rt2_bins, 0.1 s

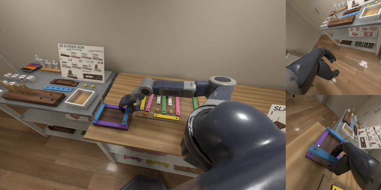R 466 -185 79, 1 -1 -100, 71 71 -1, 29, tips 15 25 124, 24 69 125, 6 69 125, -10 41 64, -21 39 57. L 386 410 221, 0 0 -100, -99 -17 0, 32, tips 15 -23 124, 23 -70 125, 7 -70 125, -10 -40 66, -22 -39 59. Base. Head -34 46. Camera 99 -45 621, 57 -39 -72, -56 -83 0

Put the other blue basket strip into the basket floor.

0 130 126 130 118 119 128 177 128 128 128 128 128 128 128 128 128 128 128 129 128 128 129 128 128 128 128 128 128 169 128 128 128 128 128 128 128 128 128 128 128 128 128 128 128 128 128 128 128 128
